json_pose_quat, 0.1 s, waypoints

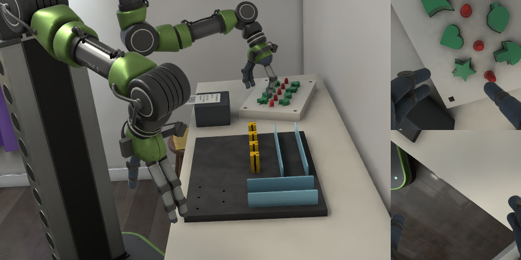R 665 -124 175, 0 0 -100, 100 0 0, 126, tips 0 -75 146, 12 74 147, -12 74 147. L 262 562 87, -10 0 -100, 100 0 -10, 68, tips 0 45 145, 12 -40 147, -12 -40 147. Base. Camera 1334 -499 656, -73 53 -42, 62 77 -11
{"right": {"position": [0.665, -0.124, 0.175], "rotation": [0.001, -0.707, -0.707, 0.002], "gripper": 0.126, "thumb": [0.000, -0.075, 0.146], "index": [0.012, 0.074, 0.147], "middle": [-0.012, 0.074, 0.147]}, "left": {"position": [0.262, 0.562, 0.087], "rotation": [0.035, -0.705, -0.707, 0.032], "gripper": 0.068, "thumb": [0.000, 0.045, 0.145], "index": [0.012, -0.040, 0.147], "middle": [-0.012, -0.040, 0.147]}, "base": [0.000, 0.000, 0.000]}

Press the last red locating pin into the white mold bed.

{"right": {"position": [0.664, -0.124, 0.174], "rotation": [0.001, -0.707, -0.707, 0.001]}, "left": {"position": [0.274, 0.563, 0.083], "rotation": [0.037, -0.709, -0.704, 0.035], "gripper": 0.065, "thumb": [0.000, 0.043, 0.145]}}
